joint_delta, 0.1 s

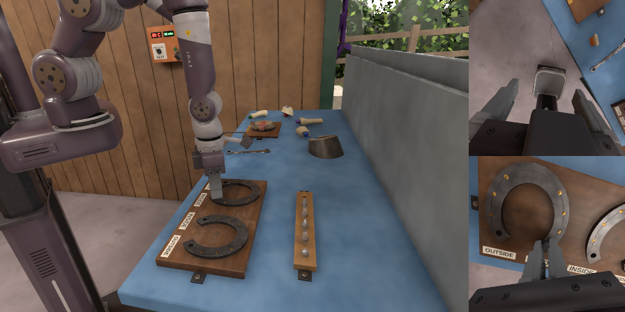R joints 36 37 20 120 4 3 160, 299 -363 49, 0 1 -100, -34 -94 0, 12. L joints -9 37 -3 92 0 53 9, 508 114 238, 0 0 -100, 0 -100 0, 94. Torso joints 816. Base. Camera 73 -873 390, 45 80 -40, 85 -52 -8

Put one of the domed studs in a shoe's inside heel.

R500501501498474501401514 B500500500
